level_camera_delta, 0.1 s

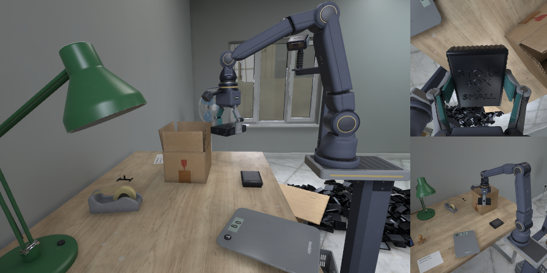R 76 154 707, 0 100 0, -68 1 74, 75. Camera 1261, -1 24 97, 100 3 0

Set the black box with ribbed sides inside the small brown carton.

R456482538500470500490
